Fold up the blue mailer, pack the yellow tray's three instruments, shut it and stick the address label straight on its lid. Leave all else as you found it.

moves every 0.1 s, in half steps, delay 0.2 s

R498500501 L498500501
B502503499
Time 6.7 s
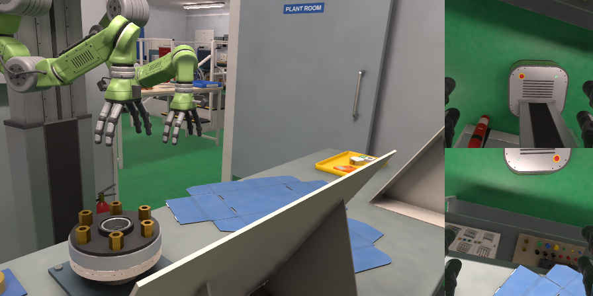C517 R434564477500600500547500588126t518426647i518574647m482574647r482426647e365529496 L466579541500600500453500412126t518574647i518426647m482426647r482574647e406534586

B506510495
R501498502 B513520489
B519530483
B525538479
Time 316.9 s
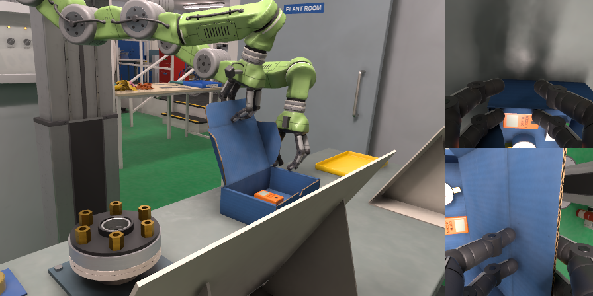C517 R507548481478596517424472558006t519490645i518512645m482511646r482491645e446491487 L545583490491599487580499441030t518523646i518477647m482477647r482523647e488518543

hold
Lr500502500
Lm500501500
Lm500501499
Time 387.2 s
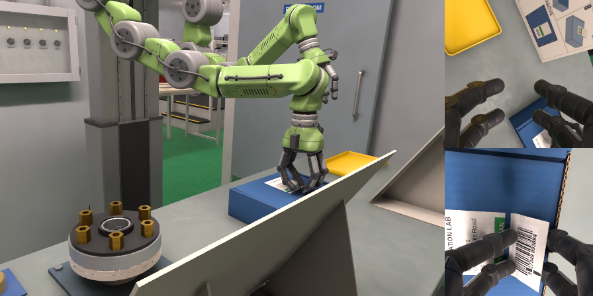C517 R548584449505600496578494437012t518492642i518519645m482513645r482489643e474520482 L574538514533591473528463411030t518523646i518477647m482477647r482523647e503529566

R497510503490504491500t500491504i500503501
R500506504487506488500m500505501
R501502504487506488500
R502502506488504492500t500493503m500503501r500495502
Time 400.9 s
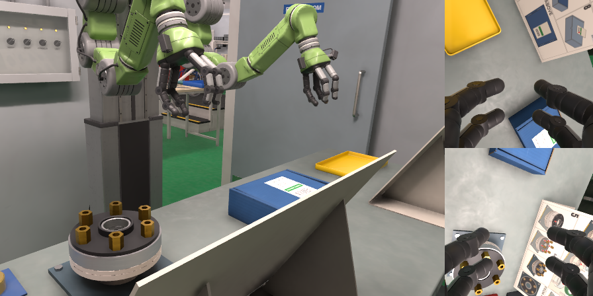C517 R485533424532591472583459463059t518462647i518537647m482537647r482462647e429527487 L574538514532591473528463411030t518523646i518477647m482477647r482523647e503528566

hold
hold
hold
hold
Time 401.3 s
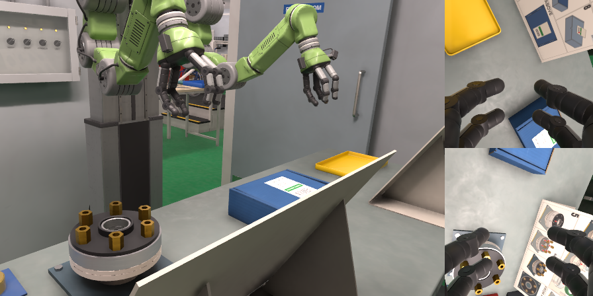C517 R485533424532591472583459463060t518462647i518538647m482538647r482462647e429527487 L574538514532591473528463411030t518523646i518477647m482477647r482523647e503528566

hold
hold
hold
hold
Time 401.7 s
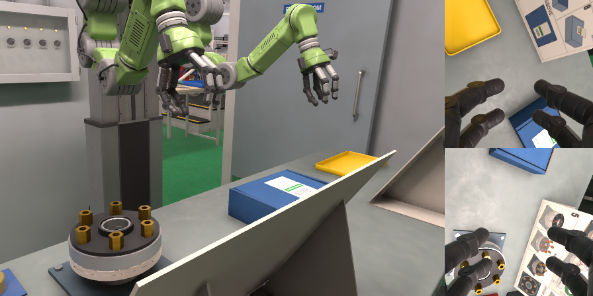C517 R485533424532591472583459463060t518462647i518538647m482538647r482462647e429527487 L574538514532591473528463411030t518523646i518477647m482477647r482523647e503528566

done
